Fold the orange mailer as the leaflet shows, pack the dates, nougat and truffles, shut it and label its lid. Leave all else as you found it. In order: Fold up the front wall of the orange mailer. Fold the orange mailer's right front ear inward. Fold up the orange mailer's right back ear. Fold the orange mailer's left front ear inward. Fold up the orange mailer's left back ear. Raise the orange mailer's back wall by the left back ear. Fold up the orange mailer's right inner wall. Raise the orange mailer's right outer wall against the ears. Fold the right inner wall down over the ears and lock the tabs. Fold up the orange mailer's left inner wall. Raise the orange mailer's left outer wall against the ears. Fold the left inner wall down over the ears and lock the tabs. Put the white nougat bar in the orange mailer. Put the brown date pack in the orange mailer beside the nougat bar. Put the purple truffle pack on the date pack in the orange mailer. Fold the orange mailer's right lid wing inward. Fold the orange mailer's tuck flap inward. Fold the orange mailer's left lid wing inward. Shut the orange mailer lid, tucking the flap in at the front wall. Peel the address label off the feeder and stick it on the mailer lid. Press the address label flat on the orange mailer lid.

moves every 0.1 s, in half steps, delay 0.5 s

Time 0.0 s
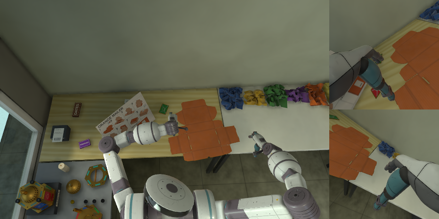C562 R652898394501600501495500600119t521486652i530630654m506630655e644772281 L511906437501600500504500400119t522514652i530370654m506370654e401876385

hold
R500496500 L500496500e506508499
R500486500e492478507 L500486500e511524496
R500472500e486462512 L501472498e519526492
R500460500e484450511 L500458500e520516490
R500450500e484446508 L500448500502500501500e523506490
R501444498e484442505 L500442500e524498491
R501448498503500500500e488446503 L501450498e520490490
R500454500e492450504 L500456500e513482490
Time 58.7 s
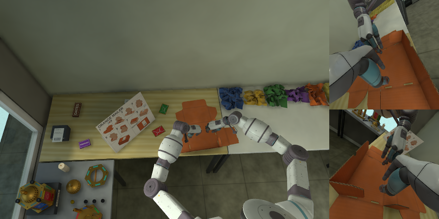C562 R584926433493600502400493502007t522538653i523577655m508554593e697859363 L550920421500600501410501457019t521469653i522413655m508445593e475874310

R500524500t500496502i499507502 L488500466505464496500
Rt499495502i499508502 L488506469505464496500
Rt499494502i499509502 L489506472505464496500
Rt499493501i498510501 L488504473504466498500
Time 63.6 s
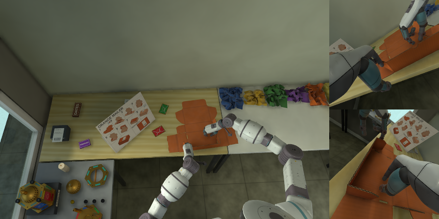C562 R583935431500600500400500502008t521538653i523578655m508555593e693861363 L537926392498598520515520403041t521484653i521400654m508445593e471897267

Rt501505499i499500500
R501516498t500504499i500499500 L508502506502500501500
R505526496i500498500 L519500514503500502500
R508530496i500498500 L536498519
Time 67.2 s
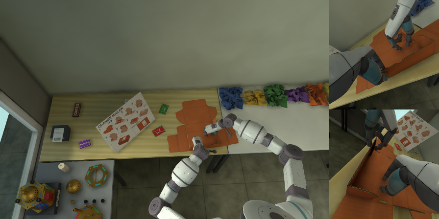C562 R584935431500600501400500502008t520538653i524577654m508555593e693861363 L555926401500600499515499401001t523456653i524424654m509445580e487901290

hold
Ri498511501 Lm500500502
Lm500500502
Ri498511501 L498502503m500500501
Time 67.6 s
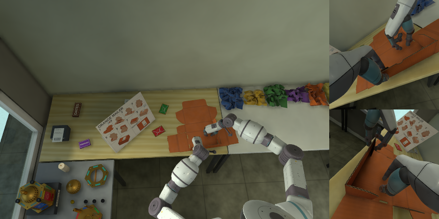C562 R584935431500600501400500502009t521538653i523578655m508555593e693861363 L555927401500600499515499401002t523457653i524424655m509445586e487901289

Rt502495502i498510502 L495494504501500498500m500500499
L494488505503500500500t500501500i500499500
Rt501496501i498509502 L491484506
Rt500497501 L491482506503500500500i500499500
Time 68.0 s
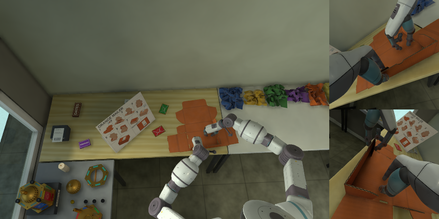C562 R584935431500600501400500502012t523535653i523579655m508555593e694861363 L555927401500600499515499401003t523458653i524424655m509446589e487901289

Ri498507501 L491476506504502501500t500500499i500499500
Rt500498500 L492470504t500502500i499496500
Rt499498500 L491454506504500501500t500507499i499492499m500500501e486482512
Rt499499500i499506501 L486446512506502499500t500503500i500497500m500500502
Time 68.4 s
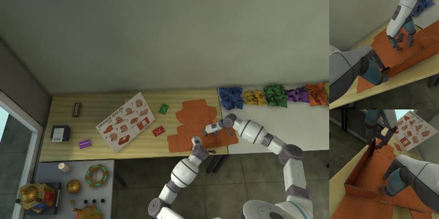C562 R584935431500600501400500502013t523534654i523581655m508555593e693861363 L554925401500600500515500401005t523460654i523423655m509446589e486900289

L472450531508514499500t499504500i499497500
Rt498500500i499506501 L460464547510526497500m500500502
Rt498501500i499505501 L455476551512532494500i500501500m500500502
L461484543510534493500i500501500
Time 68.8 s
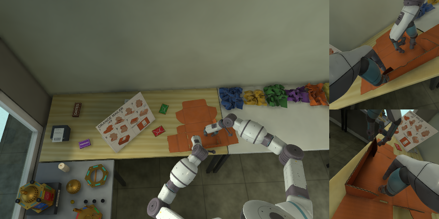C562 R584935431500600501400500502014t523534654i523581655m508555593e694861363 L552918401500600503514503401009t523463654i523420655m509446589e484898290

Rt497502500i499504501 L467494535510534493500
L476498529513534492500
Ri499503501 L478504526513534492500
Rt496503499 L478506523513534492500
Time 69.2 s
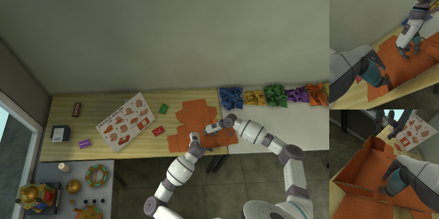C562 R584935431500600501400500502014t523534654i523582655m508555593e694861363 L546908408501600510502510400016t522467654i523416655m509446591e477892290

Ri499502501 L478504523513534492500
Rt496504499 L478506523513534492500
L478506523513534492500
Ri499503501 L478508523513534492500
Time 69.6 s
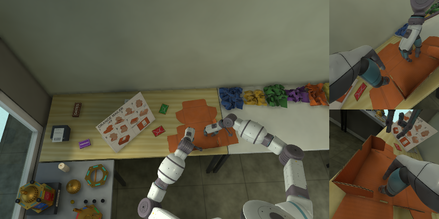C562 R584935431500600501400500503013t523535654i523582655m508555593e694861363 L541906414508598517479518404016t522467654i523417655m509446592e469886287

L478508523512534494500
Rt498503499 L476506525512534494500
Ri499503500 L478506526510534493500
Ri499503500 L479504524510534493500
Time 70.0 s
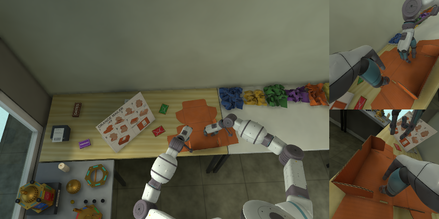C562 R584935431499600501400499503012t521536653i523580655m508555593e694862363 L537906419517596523458528414016t522467654i523417655m509446592e464881285

Rt500502500 L481504526512532494500
L482508524512532494500
L479514524512534494500
Rt501501500 L476524529512534494500
